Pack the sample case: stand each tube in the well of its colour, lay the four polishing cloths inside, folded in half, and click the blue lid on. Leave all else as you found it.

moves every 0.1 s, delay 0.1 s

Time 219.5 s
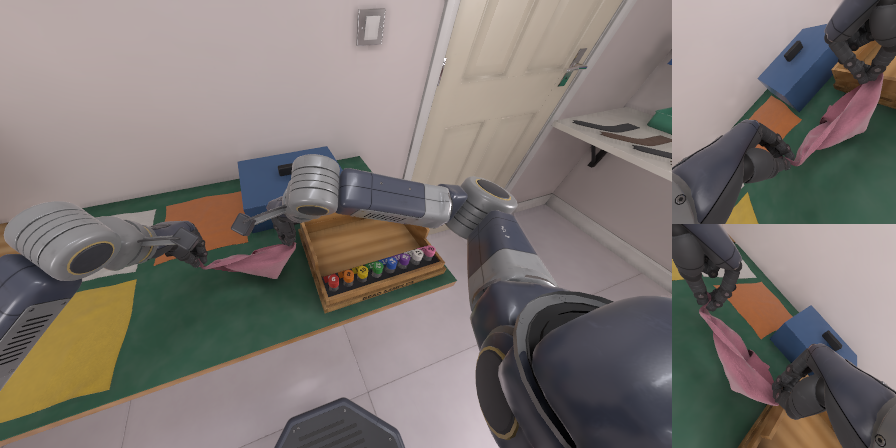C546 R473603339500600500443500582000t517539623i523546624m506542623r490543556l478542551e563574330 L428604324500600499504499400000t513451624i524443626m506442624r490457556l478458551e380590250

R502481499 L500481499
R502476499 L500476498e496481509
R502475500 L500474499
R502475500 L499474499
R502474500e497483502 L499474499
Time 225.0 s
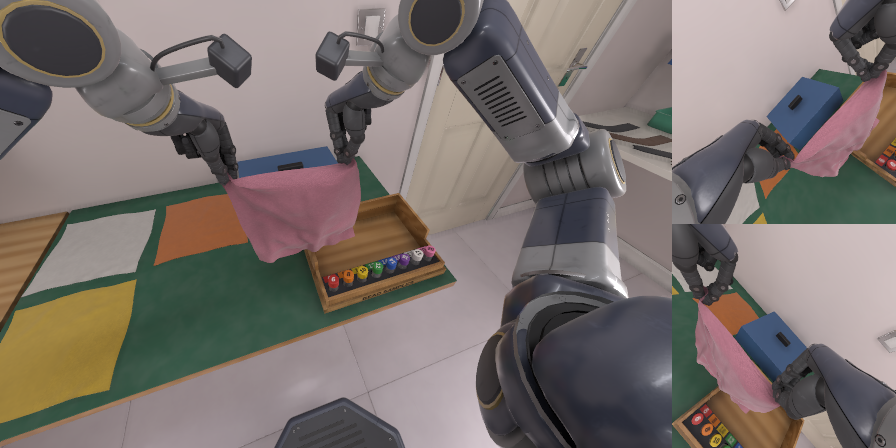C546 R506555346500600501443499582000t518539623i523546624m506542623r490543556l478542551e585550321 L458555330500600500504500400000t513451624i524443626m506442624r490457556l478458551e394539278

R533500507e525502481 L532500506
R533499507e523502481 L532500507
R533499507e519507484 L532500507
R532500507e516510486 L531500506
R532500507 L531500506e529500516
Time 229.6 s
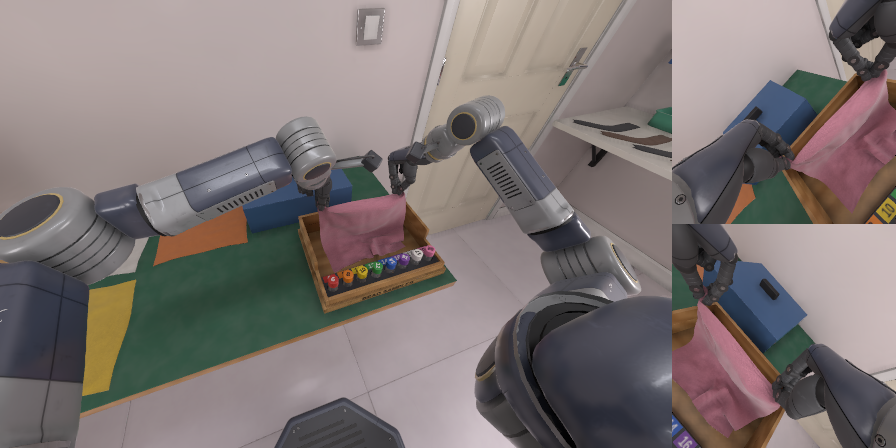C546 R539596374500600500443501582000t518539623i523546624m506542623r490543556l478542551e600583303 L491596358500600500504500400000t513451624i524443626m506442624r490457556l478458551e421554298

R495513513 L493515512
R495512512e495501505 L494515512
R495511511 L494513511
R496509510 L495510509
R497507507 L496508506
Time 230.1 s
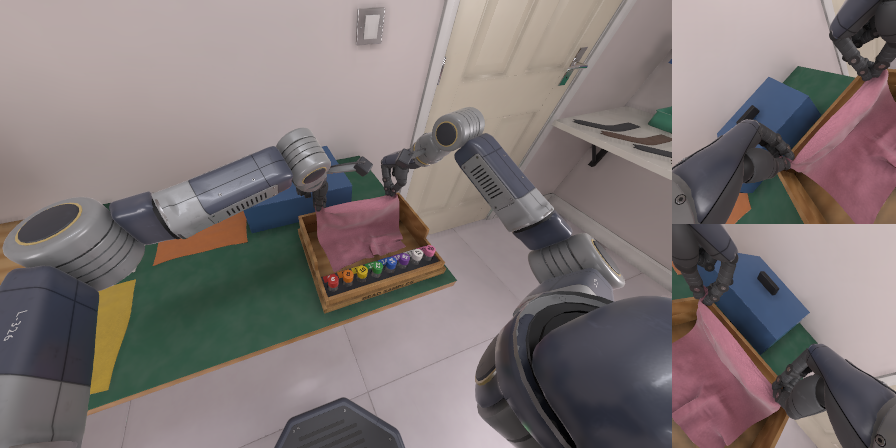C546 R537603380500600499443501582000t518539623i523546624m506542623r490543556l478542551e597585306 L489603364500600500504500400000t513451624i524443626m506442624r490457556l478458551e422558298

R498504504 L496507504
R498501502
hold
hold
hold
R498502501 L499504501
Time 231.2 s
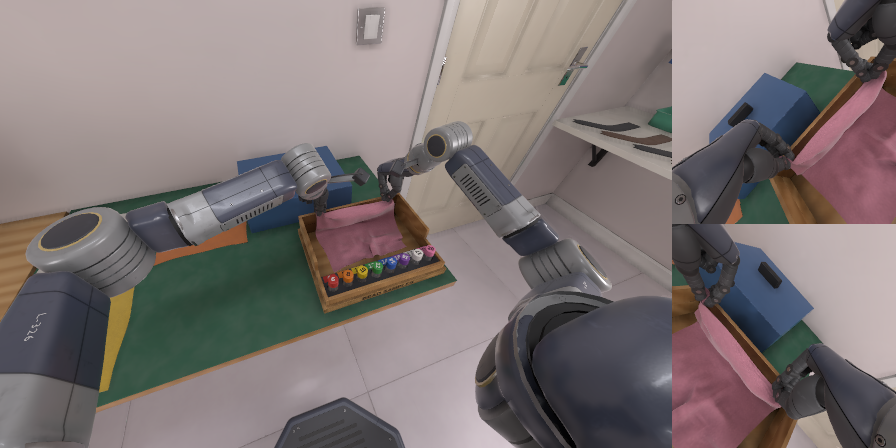C547 R536611383501600500443501582000t518539623i523546624m506542623r490543556l478542551e595589306 L490611367500600500504500400000t513451624i524443626m506442624r490457556l478458551e423563299

R505513486 L505513486
R505513485 L505513486
R505512485 L505513486
R506511485e506509485 L505512485
R506510485e506508485 L506510484
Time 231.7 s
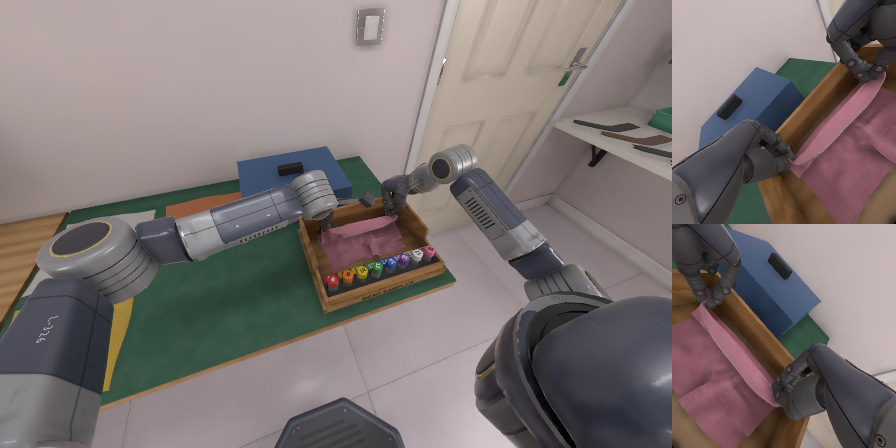C546 R539619376500600500443500582000t518539623i523546624m506542623r490543556l478542551e597596298 L493619361500600501504501400000t513450624i524443626m506442624r490457556l478458551e423567299

R506510484500500501500e505510484 L506510483
R506509483 L506510483
R506509483 L506510483e501503500
R506509484 L506510483e501502500
R506510484 L506509484
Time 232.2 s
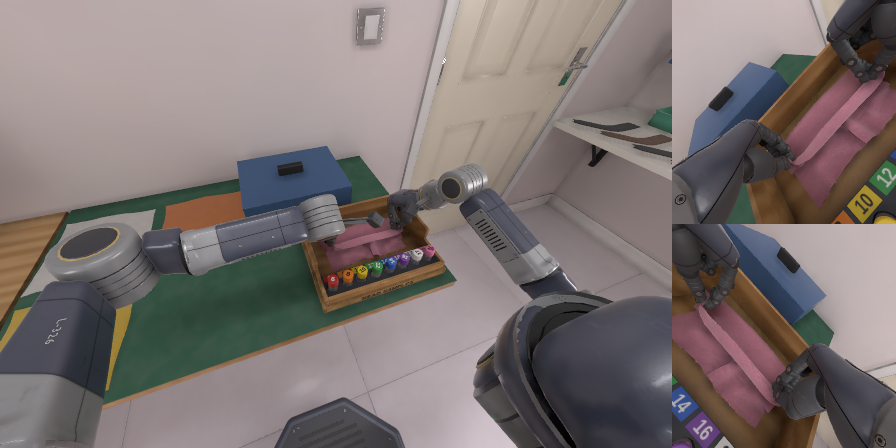C546 R543624368499600500444499583000t518539623i523546624m506542623r490543556l478542551e600601289 L496625352500600501504501400000t513450624i524443626m506442624r490457556l478458551e423569298

R505508485 L505508485
R504507487 L504507486
R503505489 L503505490
R502503492 L502504492
R501501496
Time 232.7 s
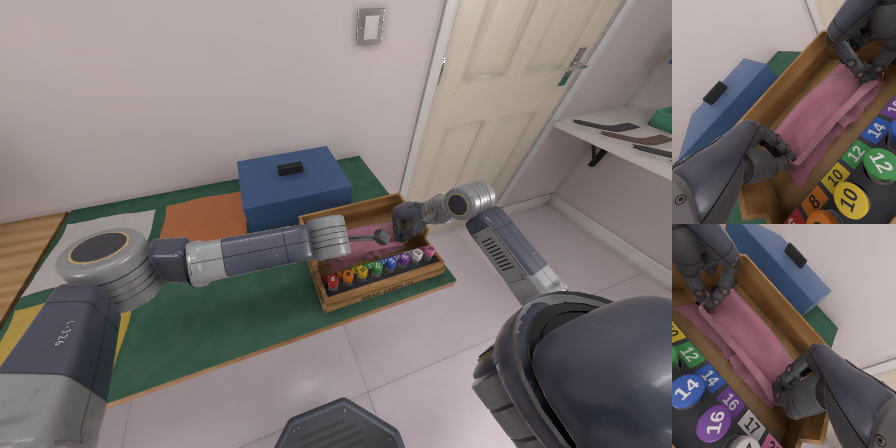C546 R545629361500600500444499583000t518539623i523546624m506542623r490543556l478542551e600606280 L499629346500600501504501400000t513450624i524443626m506442624r490457556l478458551e423572298

L500500498
hold
R500499499
hold
hold
L499499499
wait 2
Rt500520491i496488494m499493495 Lt505475488i497516494
Rt499510496i499499499m500503499r500498502l500499501 Lt504490495i498507497m500504498r500501502l500501501
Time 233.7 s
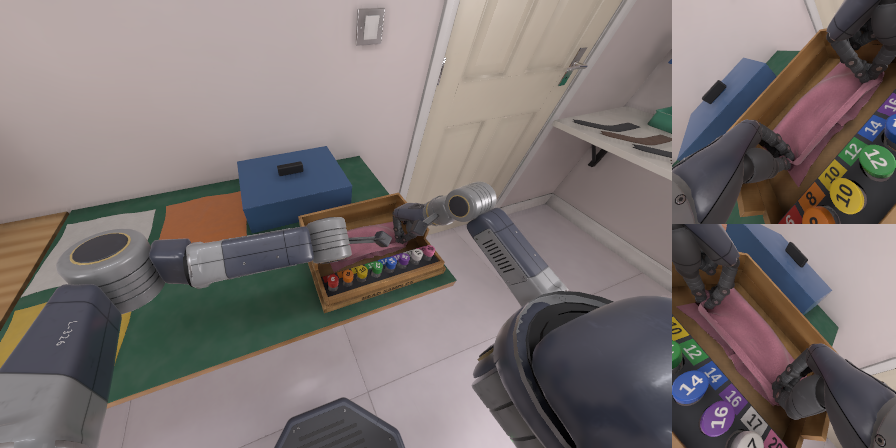C546 R545629361500600500443500582000t518539623i523546624m506542623r490543556l478542551e600606279 L499629345500600501504501400000t513450624i524443626m506442624r490457556l478458551e423572298

Rt498494501i503515502m501515501r500496505l501498506 Lt502513501i499494499m500494501r500501504l501501504
Rt497484502i502522501m501527503r500499506l501498505 Lt502520501i499487499m500489501r500502509l501502508
Rt497481503i501515501m500525503r500499505 Lt503522501i499486500m501488502l501502507
Ri499510499m500515501l500500502 L499499499t500518500i500491500m501493501
Rt500496500m500504500r500500502 Lt500509499i500498500m500498500r500500502
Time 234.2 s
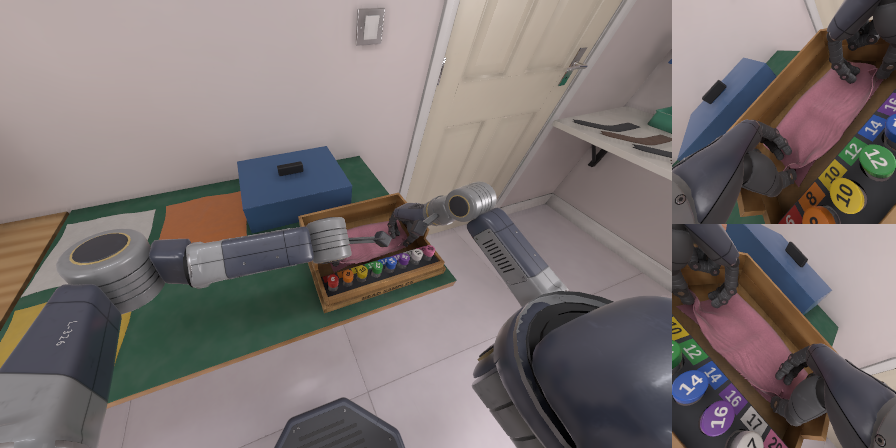C546 R545629361500600500443500583028t515525625i524567626m506569625r490540563l479539556e600606279 L499629345500600501504501400025t516471625i524431625m506430625r490459565l479461559e423572298

Rr500500502l500500502 Lt499503500l500500501
Rt500501500r500500502
Rr500500502l500500502
hold
Rl501500501
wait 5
R499499498
hold
hold
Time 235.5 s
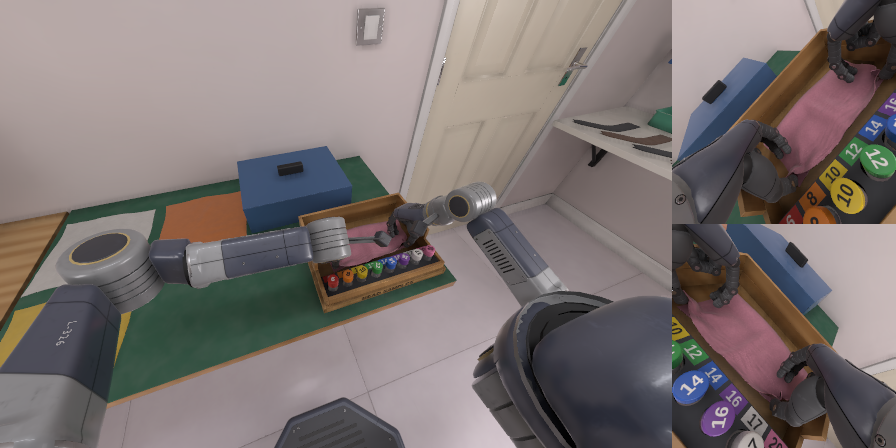C546 R545629360500600500443500582032t515524625i524570625m506570625r490540566l479539560e600606279 L499629345500600501504501400031t515476625i524430625m506430625r490459566l478461560e423572298

R500495498 L500495497
R500489497500500499500 L501489496
R500482497 L502482496e502489502
R499477497 L501477496499499500500
R498475498 L499475498
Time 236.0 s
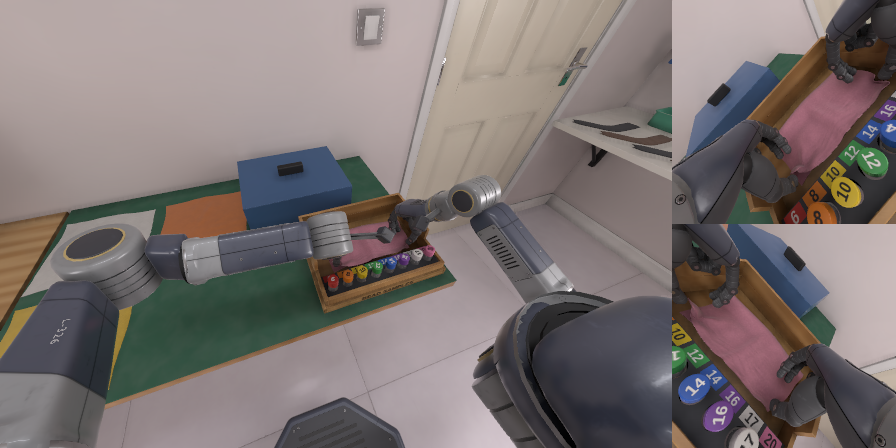C546 R545624360501600500444500583032t515524625i524570625m506570625r490540566l479539560e601605281 L499624344500600500504500400031t515476625i524430625m506430625r490459566l478461560e423570299

R497475499 L497476499
R494476500e504484515 L494476501
R492477502e503483516 L491476502
R490477502e501484517 L490477502
R489478502 L489478502
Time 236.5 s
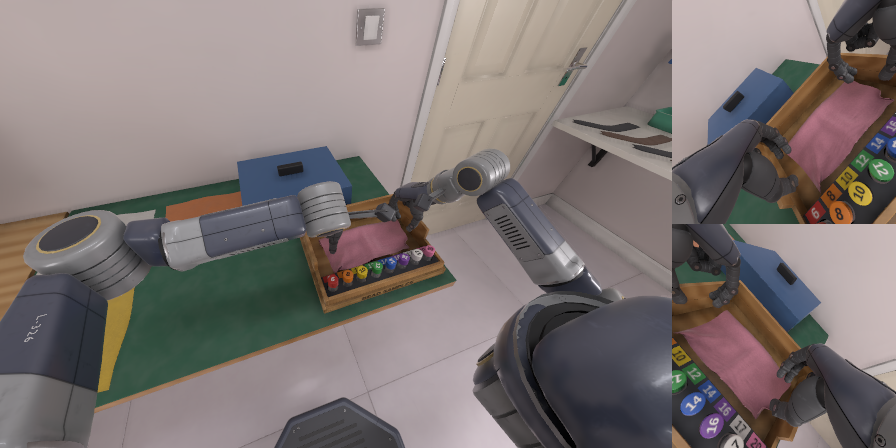C546 R543611360501600500443500582032t515524625i524570625m506570625r490540566l479539560e604597287 L497611345500600500505500400031t515476625i524430625m506430625r490459566l478461560e422564299

R490480502 L490481502e491490498
R491483502 L491483502
R493487502 L493487501
R495491501 L495491501
L497495500
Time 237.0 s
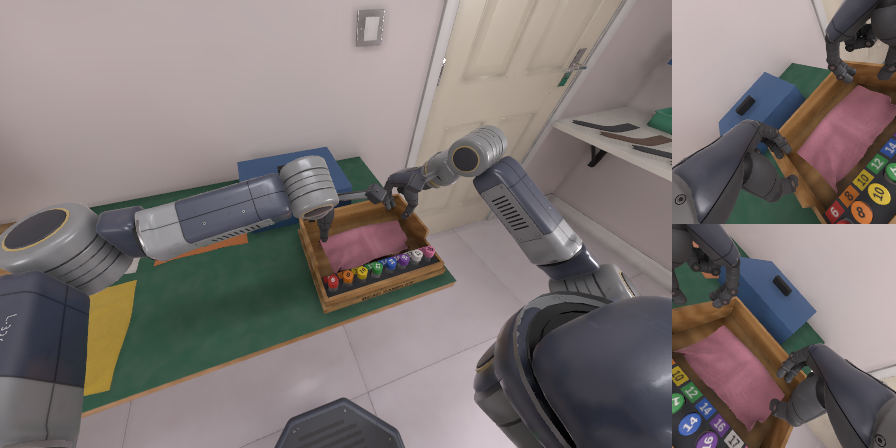C546 R538603362500600500443500583032t515524625i524570625m506570625r490540566l479539560e603590295 L492603346500600500505500400031t515476625i524430625m506430625r490459566l478461560e418559297

L498498499
R499499498
hold
R498499499t500496499i500505500m500504500 L498499498t500504500i500496500m500496500
R490499497t500494499i500507500m500506500 L490499497500501500500t500506500i500494500m500494500
R479498495500499500500t500495500 L479499496
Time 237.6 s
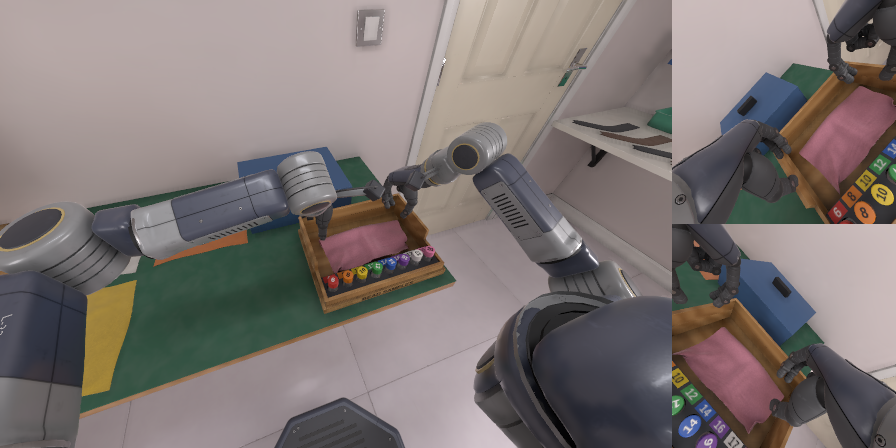C546 R538602362500600500443500582033t515523624i524571625m506571625r490540566l479539560e603590296 L492602346500600500505500400033t515477625i524429625m506429625r490459566l478461560e417559297

R466498492500498500500i500502500 L466498494500501499500i500497500e470501485
R457497490501497500500 L457497493501502499500e463501479
R453497490501497500500 L454497492501502500500e459503474
R453497490500497500500 L454498491500502500500e462504472
R454497489500497500500 L454498492500502500500e464504470
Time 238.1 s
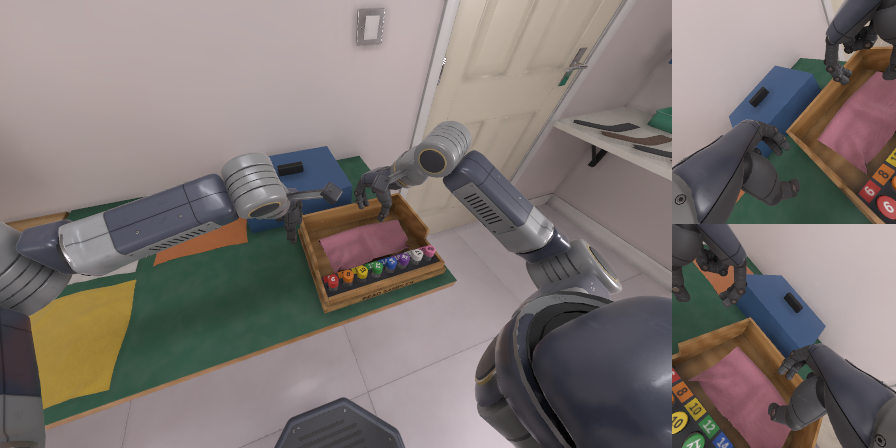C546 R522601359500600500441500581044t515518624i524576625m506576625r490540566l479539560e596587306 L476601344500600500502500400043t515482625i524424625m506424625r490459566l478461560e401559288

R454497489 L453498492500502500500e467504467
R453497490500498500500 L453497492500502500500e469505465
R453497490500497500500e469490524 L454497492500502500500e473506466
R454498490500497501500e467490521 L454498492500502500500e477507465
R454499491501497501500e465491519 L454499493500502500500e481507463
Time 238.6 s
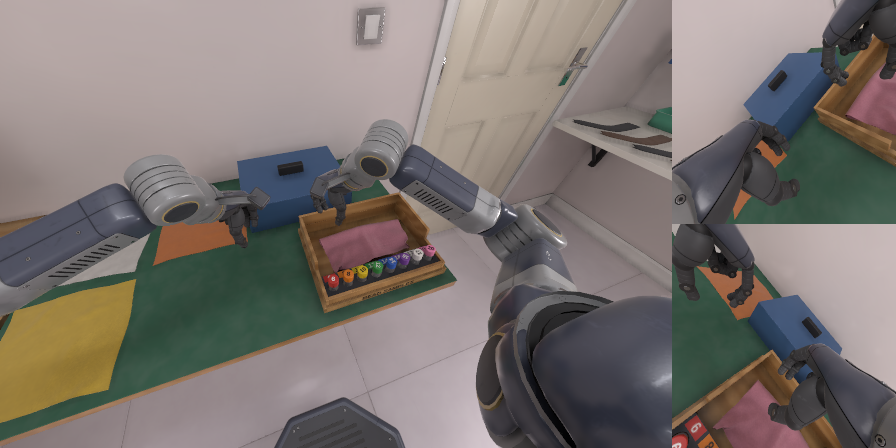C546 R494599354501600500437501577044t515518624i524576625m506576625r490540566l479539560e581581321 L448599340500600500498500400043t515482625i524424625m506424625r490459566l478461560e383562270

R454501493501497500500e462493517 L454501495500502500500e483509466
R454502496500496500500e461494514 L453502497500502500500e487510469
R454504499500495501500e462496511 L454505500500502500500e491510471
R454506500500495501500e462496508 L455507502500503500500
R455507501500495500500 L455508502500503500500
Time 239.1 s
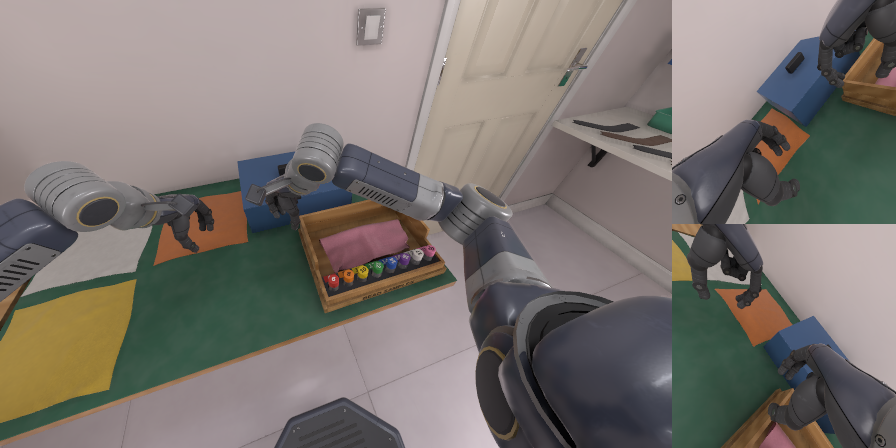C546 R469600352501600500431500573044t515518624i524576625m506576625r490540566l479539560e561577330 L423601339501600501494501400043t515482625i524424625m506424625r490459566l478461560e374566252

R455508502501495500500 L455508503500503501500
R455509502501496501500 L455509503500503501500
R456511503500496501500 L456510504500503500500e499508490
R459516507500495501500 L458515505500503500500
R463521510501495501500 L462519507500503501500
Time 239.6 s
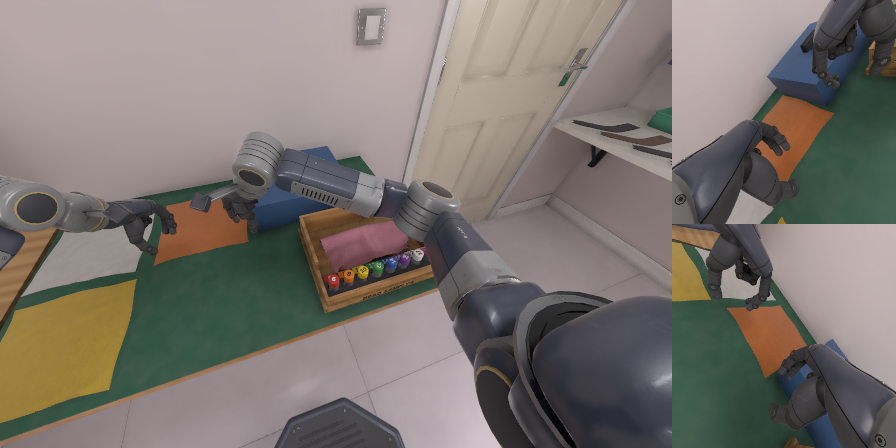C546 R444606354501600500425501566044t515518624i524576625m506576625r490540566l479539560e539576331 L398606341501600500489500401043t515482625i524424625m506424625r490459566l478461560e373572243

R473525512501496501500e477506494 L471523508500503501500
R482526512501497501500e484506495 L480525508501503500500
R489521510501498501500 L488521507501503500500
R493515507500498501500 L493514505
R498507503 L497506502
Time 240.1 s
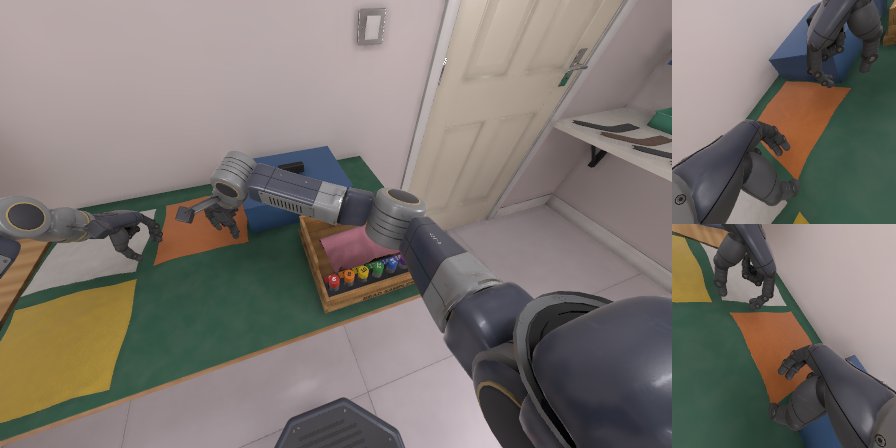C546 R429618359501600500421500561044t515518624i524576625m506576625r490540566l479539560e527578329 L383618346501600500483500402043t515482625i524424625m506424625r490459566l478461560e374579244

R500502500
hold
R502499500
hold
hold
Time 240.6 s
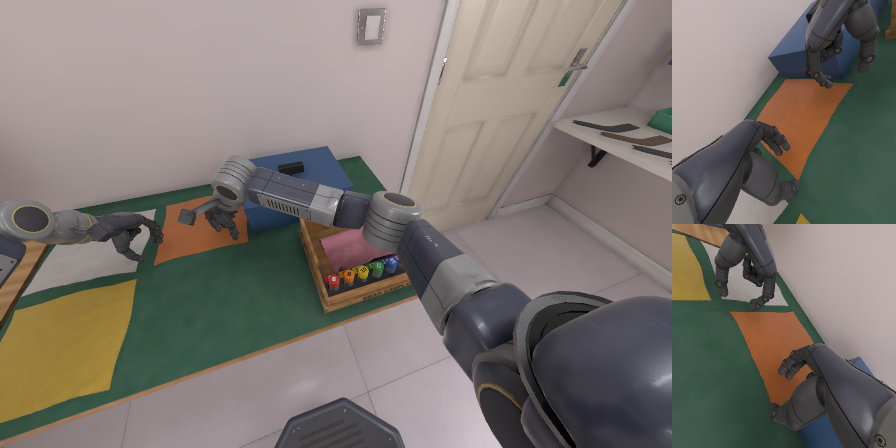C546 R428620361500600500420500560044t515518624i524576625m506576625r490540566l479539560e526579328 L382620346501600500482501402043t515482625i524424625m506424625r490459566l478461560e375580244

R502499500 L502499500
R503499500 L503499500
hold
hold
hold
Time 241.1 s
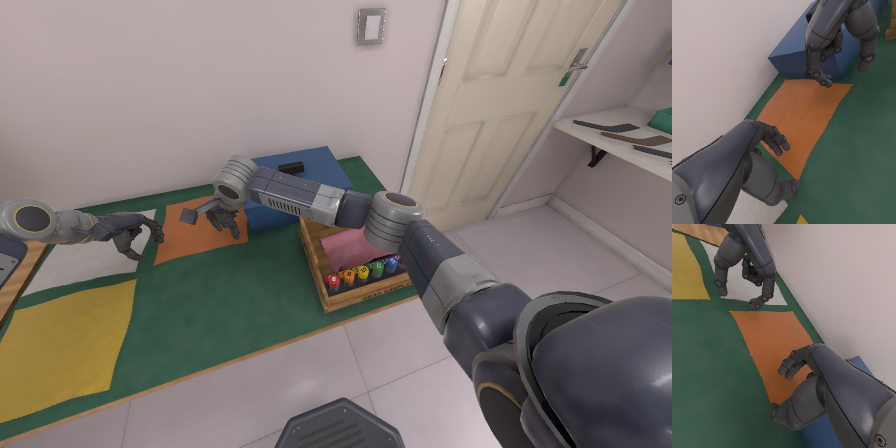C546 R429620361500600500420500560044t515518624i524576625m506576625r490540566l479539560e526579328 L383620347501600500482501402043t515482625i524424625m506424625r490459566l478461560e375580244

R499507504 L500507504
R497515509501499500500 L498515508
R496520510 L498519509
R497520509500499500500 L499519508e504505509
R499520505 L500519505
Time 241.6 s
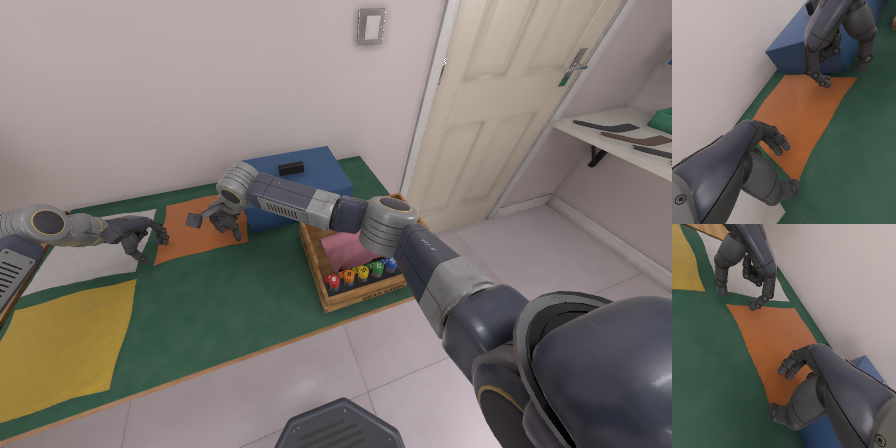C546 R427627364500600500420500559044t515518624i524576625m506576625r490540566l479539560e524581327 L382627350501600500482500402043t515482625i524424625m506424625r490459566l478461560e376583247

R500518503 L500518501
R501512501 L501511499
hold
L501499500
hold
hold
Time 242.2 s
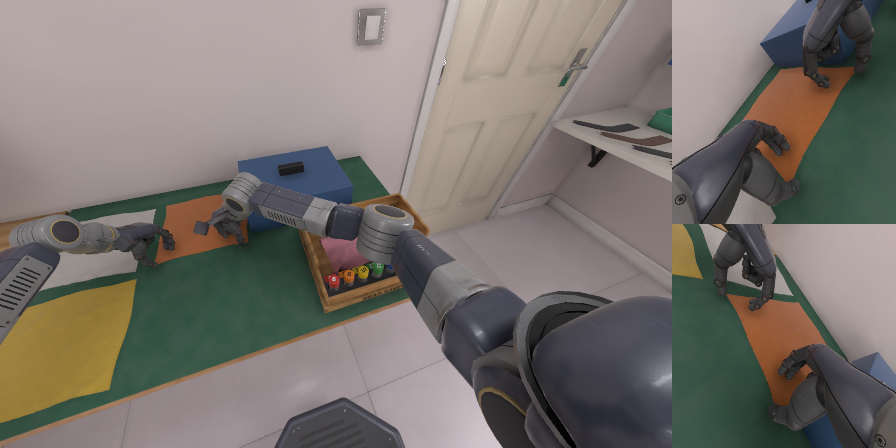C546 R427633366500600500419500559044t515518624i524576625m506576625r490540566l479539560e523585326 L382633351501600500482501402043t515482625i524424625m506424625r490459566l478461560e378586248

R501501499 L501499499
R501502499 L501500499
R501503499 L501501499
R501503499
R501503500
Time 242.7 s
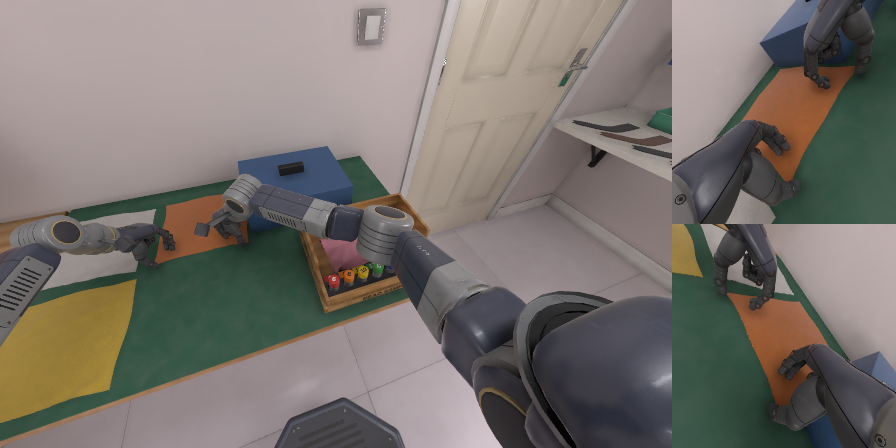C546 R427635366500600500419500559043t515518624i524576625m506576625r490540566l479539560e523585325 L382634351501600500482501402043t515482625i524424625m506424625r490459566l478461560e378586248

R502503499 L501500499
R502504499m500500501 L501501500
L501501500
Ri500501501
hold
hold
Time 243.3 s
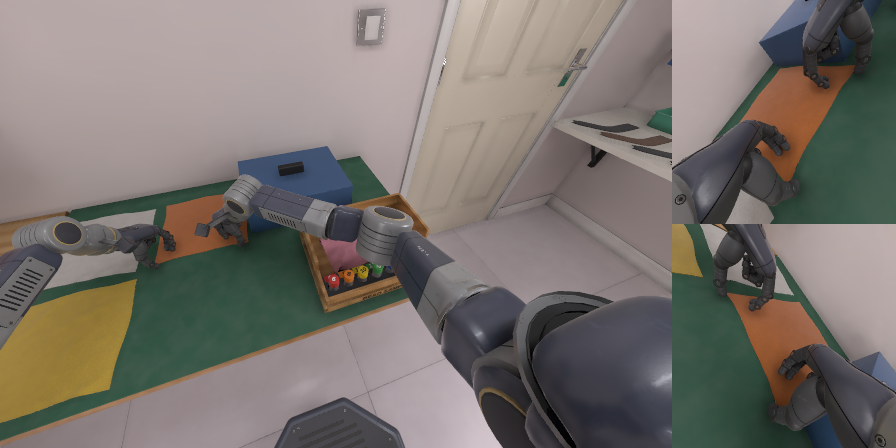C546 R426635366500600501419499559043t515517624i523575626m506575625r490540566l479539560e522585325 L381635351501600500482501402043t515482625i524424625m506424625r490459566l478461560e378586248

Ri501502500m500501500
Rt500504500i501495500m500496500 Lt500495500i500504500m500504500
Rt500505500m500495500 Lt500494500i500505500m500505500
R502503499i500494500m500495500 Lt500494500m500505500
Rt500505500i500493500m500495500 Lt500495500i500504500m500505500
Rt500505500i500498500m500495500 Lt500495500i500504500m500505500
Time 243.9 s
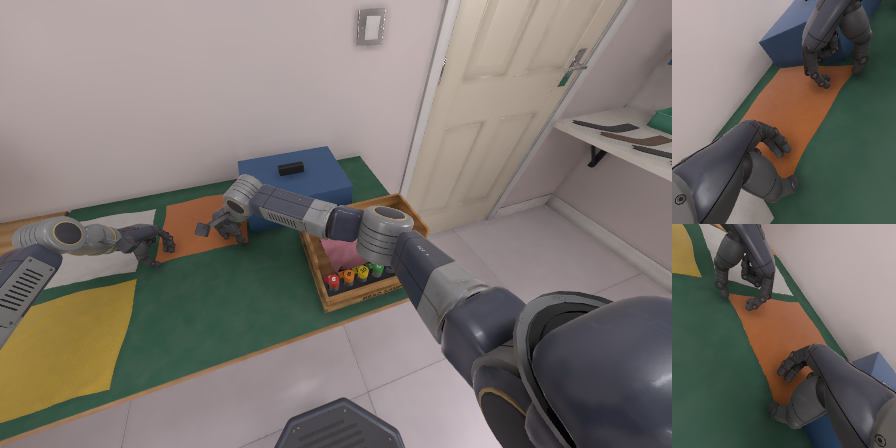C546 R426635367499600501419499559037t515520625i524573626m506571625r490540566l479539560e523585325 L382635351501600500482501402032t515476625i524429625m506429625r490459566l478461560e378586248

Rt500505500i500498499m500495500 Lt500495500i500504500m500505500
Rt500505500m500495500 Lt500495500i500504500m500505500
Rt500505500m500495500 Lt500495500i500504500m500505500
Rt500505500m500494500 Lt500495500i500504500m500505500
Rt500506499m500497499 Lt500495500i500505500m500505500
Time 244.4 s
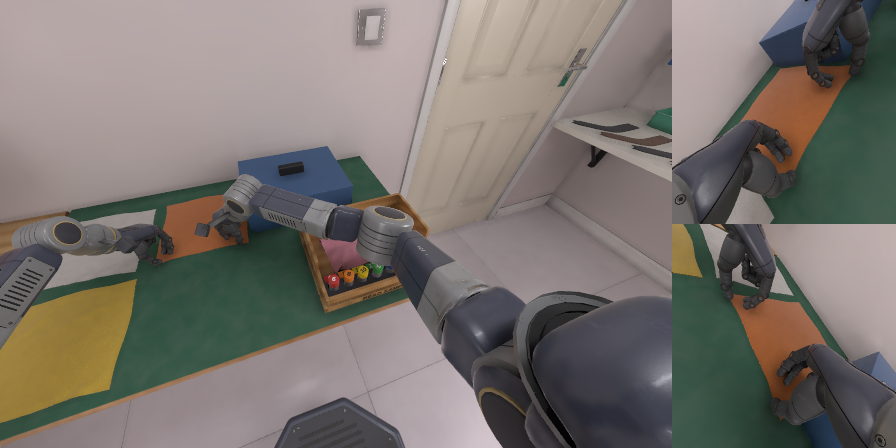C546 R426634366500600501419499559028t515525625i524571625m506565626r490540566l479539560e523585325 L381634351501600501482501402017t515469625i524435625m506437625r490459566l478461560e378586248

Rt500506499m500499499 Lt500495500i500505500m500505500
Rt500505499 Lt500495500i500505500m500505500
Rt500504500 L501501499t500494500i500505500m500505500
Rt500504500 Lt500495500i500505500m500505500
Rt500504500 Lt500494500i500505500m500505500
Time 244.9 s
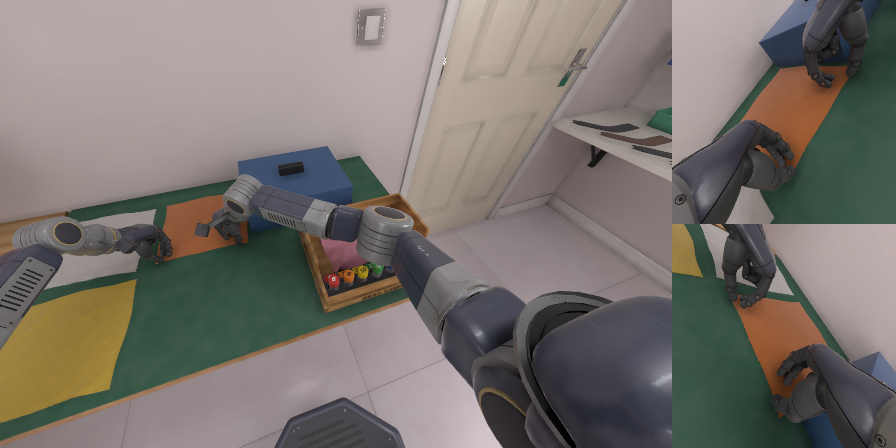C546 R427635366500600501419500559022t515531624i524572625m506564625r490540566l479539560e522585325 L381635351501600501482501402004t515462625i524442626m506445626r490459566l478461560e378586248

Rt500505500 L501502500t500492499i500506500m500505500
Rt500505500 Li500506500m500506500
Rt501506499 Lt500492499i499507499
Rt501507499i500501500 Lt500493497i499504498m500503498
Rt501508499 L501503499t501481493i497509496m499509495r500500498l500500498
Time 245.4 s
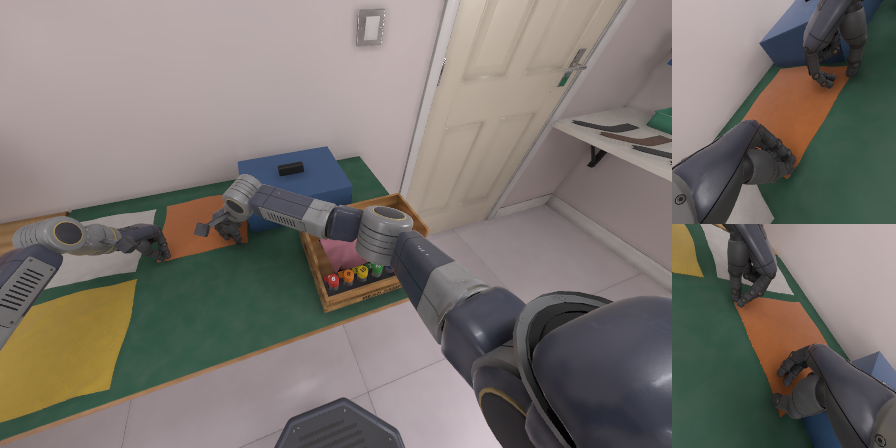C546 R426635366500600500419500559020t515533625i524571625m506564625r490540566l479539560e522585326 L381634352501600501482501402000t515458626i524449626m506451626r490459566l478461560e377586249

Lt503470487i495514494m498513492r500500497l501500497
Rt501508499 Lt503467485i495515494m498515492
R501503501t501509499 Li497517493r500500497l501499497
Rt501510499 Lm498512493r500500497
Rt501512498 Lt503468485l500500498
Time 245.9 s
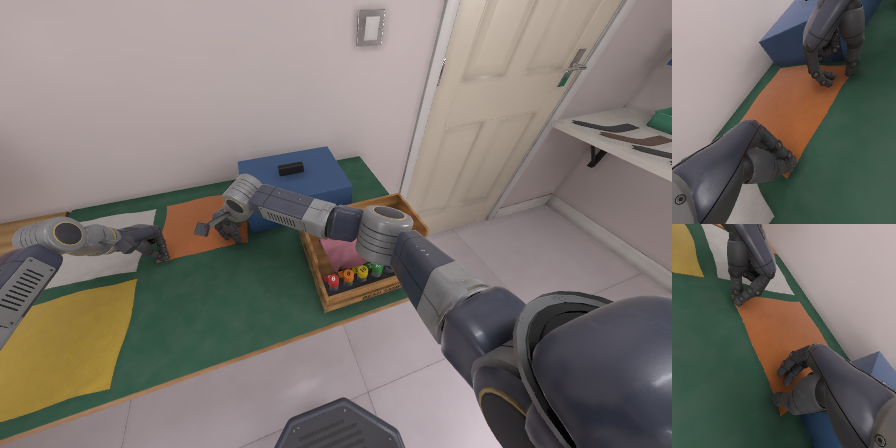C546 R427634366500600500419500559019t514534626i524572625m506564625r490540566l479539560e522585326 L381635351500600501483501402000t516455625i525451625m506455624r490459562l479460556e377587249

Lr500500497l500500498
Rt500510498 Ll500500498
Rt501508497i499497500m500498499 L501501500r500499497l500499498
Rt502518492i499492498m500493497r500500498l500500498 Ll500499498
Rt503527487i498487497m499488495r500500497 Lr500499498
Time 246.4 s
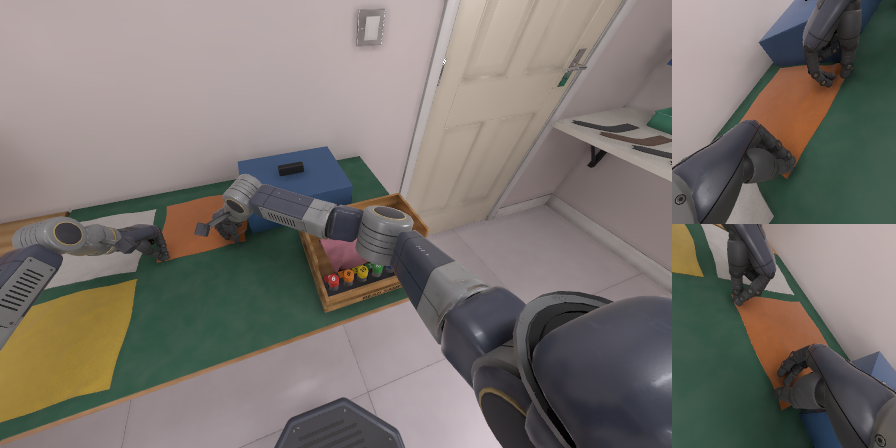C546 R427635366500600500419500559008t515544625i524571625m506563624r490540566l479539559e522585326 L381635351501600500482500402000t516455625i524451625m506455624r490459558l479459553e378586249

Rt503522488i499488497m499489496r500500497l501500497 Ll500499499
Rt501513493r500500497 L501501500r499499499l500499499
R502502499r500500497l501500498
R501503499r500500497l500500498 Lr500499499
R501499500500500500500t498485506i500501501m501503503r500500504l499500504 L501499500
Rt498487506i500499501m501501503
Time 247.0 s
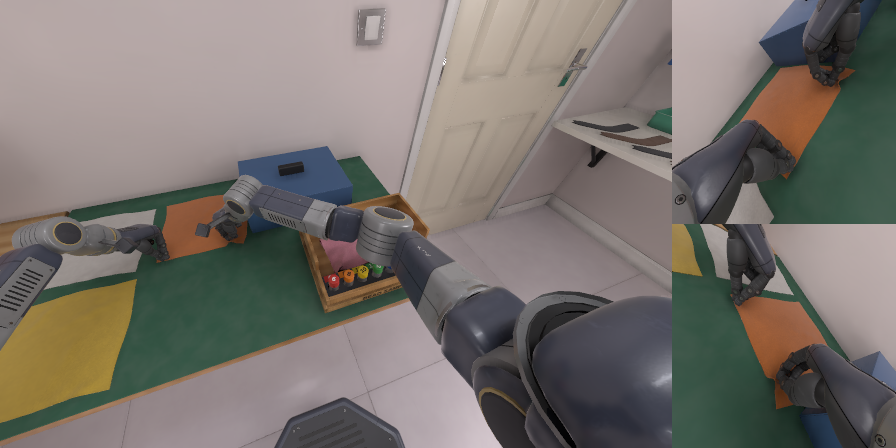C546 R426635367500600501419499559000t517560618i524565624m505555622r490540561l479539555e522586325 L381635351501600500482500402000t516455625i524451625m506455624r490458556l478458551e378586248

Rt498489506m501500503l500500504
Ri500498501m500497501
Ri500497500m500496500r500500501
Ri500496501m500495500
Rt498491501i500493500m500502500 L501499499t503469486i495515493
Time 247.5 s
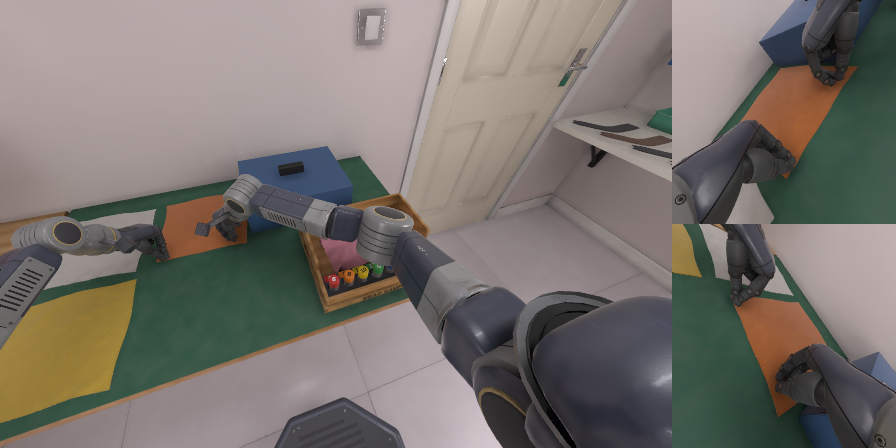C546 R427634367500600501419499559000t517549624i524563625m506555626r490540566l479539560e523585325 L382635351501600500482501402000t516455625i524450625m506455624r490457556l478458551e378586248

R502498499t497474500i500503500m500513500 L501496500t501485493i499503498m500499498r500501502l500501501
R502494499t498473500i500514499m500521499 L501492501t499514501i500481502m501475503r500502507l501501503
R501488500t500469498i499522499m500524499 L501487502t499536500i499466501m502458503r500502506l501503506
R500484501t500474499i500523500m500523500 L501483503t499539501i499467500m501466502l501502507
R498483502500501500500t500484500m500514500 L502483506500498500500t500528499i498481499m499482498r500500502
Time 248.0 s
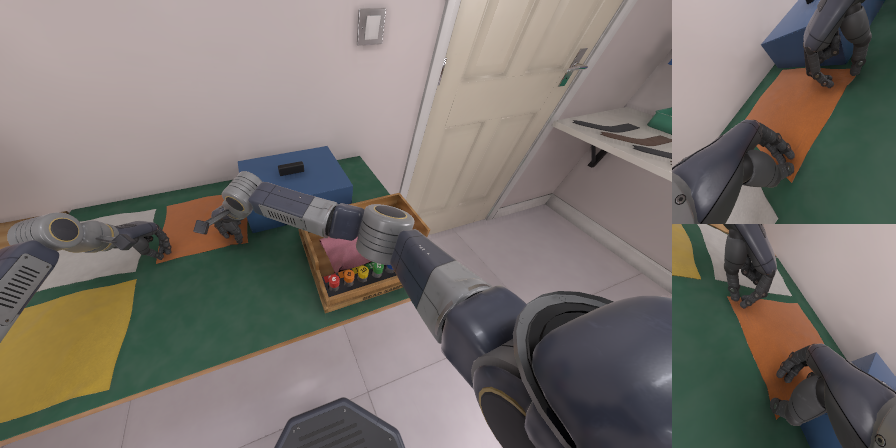C546 R427632367500600501419500559038t515521625i524574625m506574625r490540566l479539560e523584326 L381632351501600501482501402019t515466626i525434627m507432627r490459561l479460554e378585248

R497484504500503500500m500507500 L503484508500496500500i499491499m499494498r500500502
R497485506500505500500t500499500 L504485510500494500500r500500502l500500501
R497486508500505500500 L504487511500493501500r500500502
R497488508500505500500 L505488511500494501500m500499500r500500502
R498489507500505500500 L504490509500495500500
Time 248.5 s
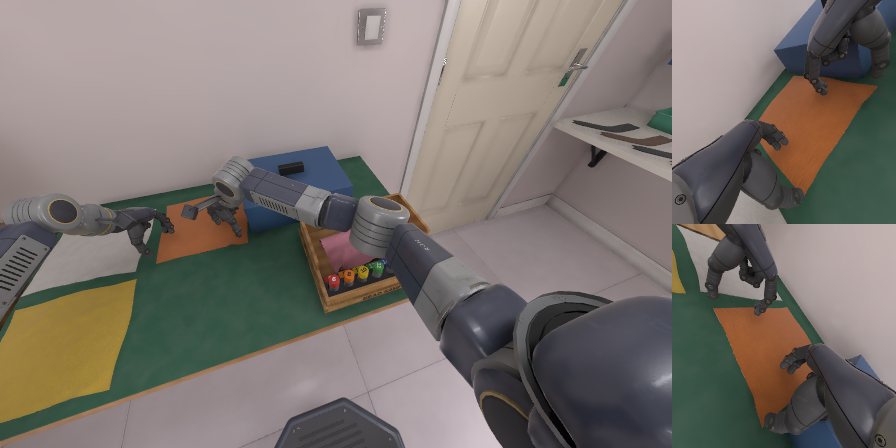C546 R425624370500600500423500564068t515505624i524588625m506588625r490540566l479539560e519580326 L383624356500600500491500400067t515494625i524412626m506412626r490460565l479461559e378580253

R498492504 L503492507500496500500
R499494503500502500500 L502494504500497501500e501493508
Le500494504
hold
L501499499500500500500
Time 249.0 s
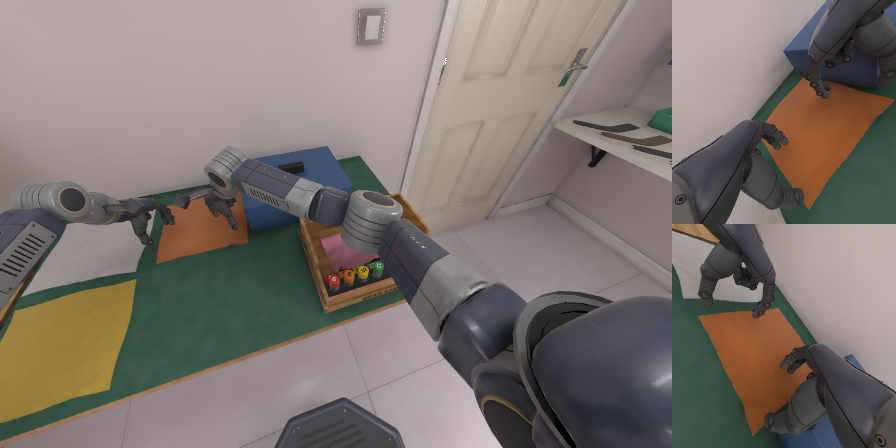C546 R423621372500600500427500568068t515506624i524588625m506588625r490540566l479539560e516576325 L384620360500600500497500400067t515494625i524412626m506412626r490460566l479461559e378577256

R501499499
B501501500
B508506502
B519515505
B528523508
B529524508
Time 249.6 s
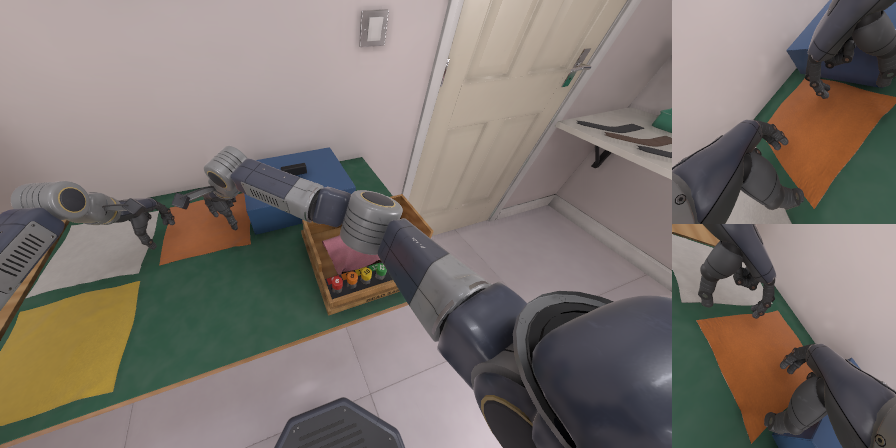C546 R423620373500600500427500568068t515505624i524588625m506588625r490540566l479539560e513577326 L383619360499600500497500400067t515495625i524412626m506412626r490460566l479461559e376577258

B522518506
L503496497
hold
hold
hold
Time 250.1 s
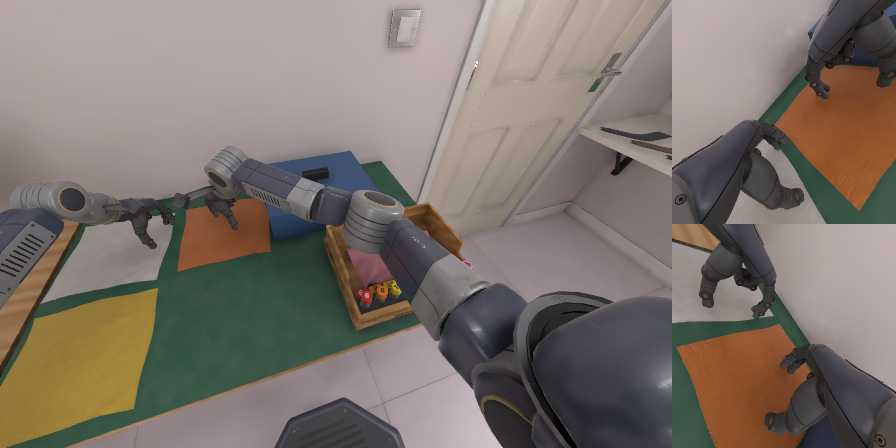C547 R424621372501600500427500568068t515505624i524588625m506588625r490540566l479539560e517576325 L385620359500600500497500400067t515494625i524412626m506412626r490460566l479461559e379576255

hold
hold
hold
hold
hold
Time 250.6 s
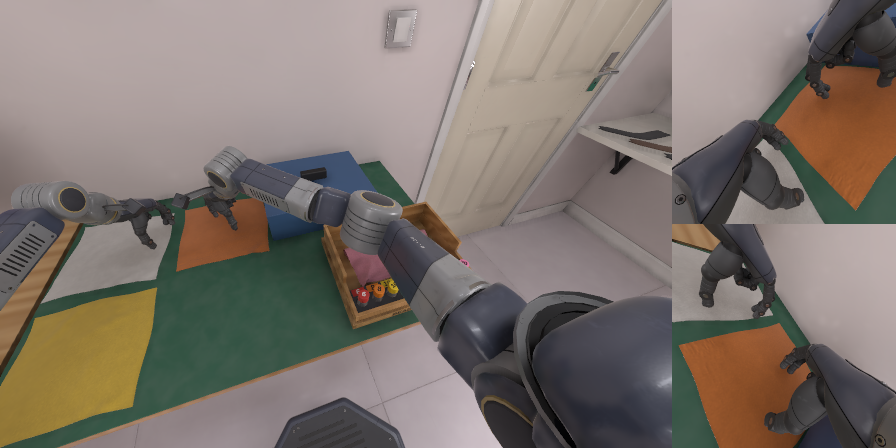C547 R423621372501600500427501568068t515505624i524588625m506588625r490540566l479539560e516576325 L384621360500600500497500400067t515494625i524412626m506412626r490460566l479461559e378577256

hold
R503501503500502500500 L502502503500498500500
R507503506500504500500 L505504507500497500500
R511506511500506500500 L508505511499495500500
R514507514499507500500 L509507514499493500500
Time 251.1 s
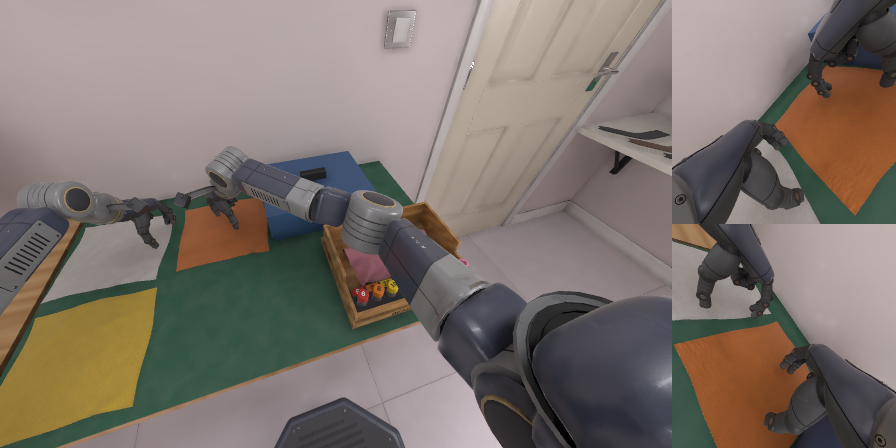C546 R425621374501600500429500570068t515505624i524588625m506588625r490540566l479539560e516577325 L384621361500600500499500400067t515494625i524412626m506412626r490460566l479461559e379577258

R515508515499508500500 L510508515500492500500
R514508515500509500500 L510509514500492500500
R512510514500508500500 L508512512500494500500
R511513512500506500500 L506514510500496500500
R508515507 L504515506500497501500
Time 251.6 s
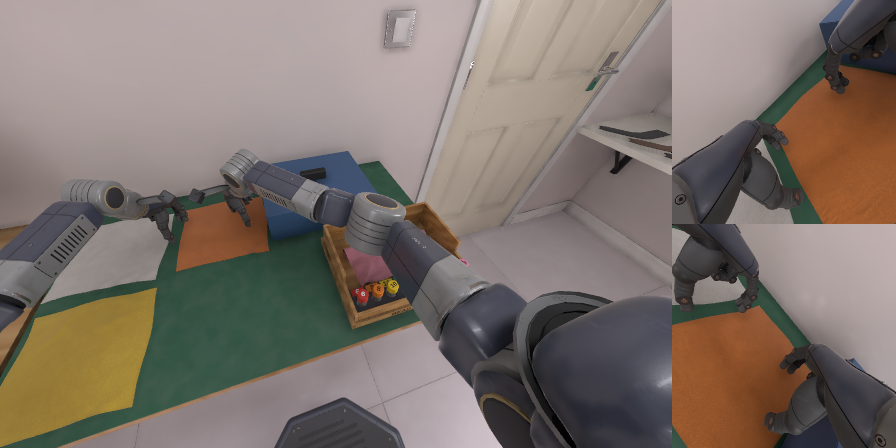C546 R431626382501600499440501580068t515505624i524588625m506588625r490540566l479539560e517578325 L389627369501600499512499401067t515494625i524412626m506412626r490460566l479461559e383577266

R505515503 L502514503
R503511501 L501510501500500500500
R502507500 L501507500
R502504500
R501501499
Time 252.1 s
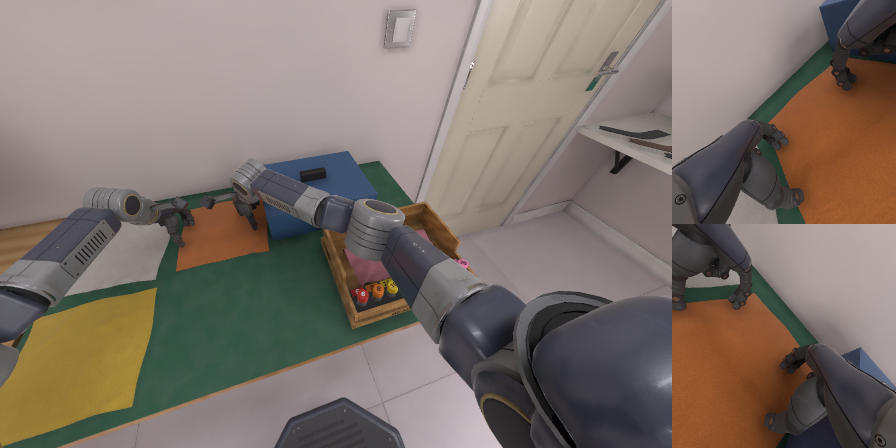C546 R433633385501600499442501581068t515505624i524588625m506588625r490540566l479539560e517581325 L389634371501600498515498401067t515494625i524412626m506412626r490460566l479461559e385580268

hold
hold
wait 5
R501500498 L502500499
R501502498 L502502499
R501503499 L501503499
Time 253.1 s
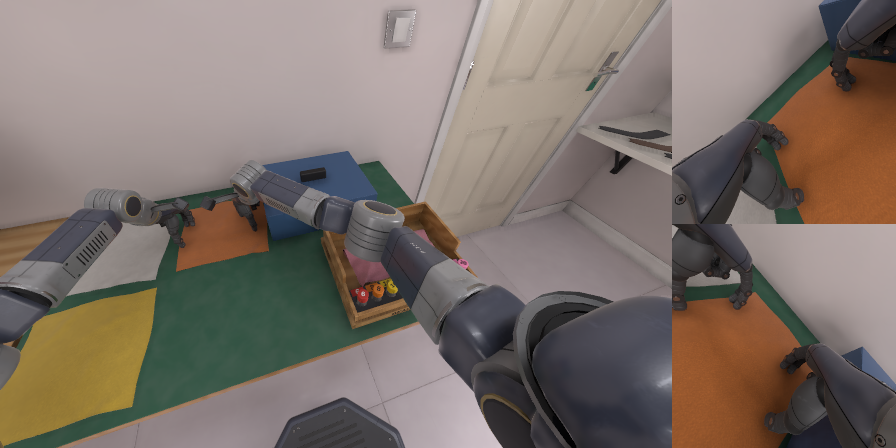C546 R433634384501600499442501581068t515505624i524588625m506588625r490540566l479539560e517581324 L389634371501600498515498401067t515494625i524412626m506412626r490460566l479461559e385581268

R502504499 L501503499
R502505499 L501504499
R502506499
hold
L501504499
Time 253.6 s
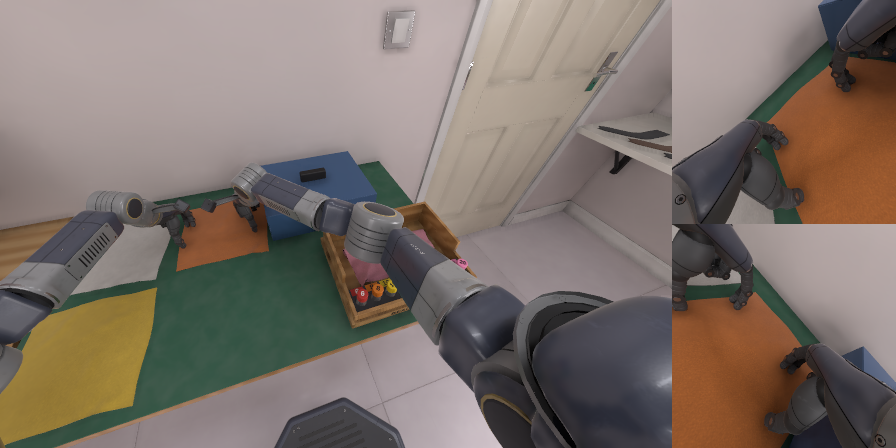C546 R433635385500600500442500581068t515505624i524588625m506588625r490540566l479539560e517582325 L389635372500600499515499401067t515494625i524412626m506412625r490460566l479461559e385581268

hold
R502505499 L501505499
Rm500501501
Li500499499
Lm500499501
hold
Rm501502502
Rt500506500i500495500m500495501 Lt500496500i500507501m500505501
R502504499
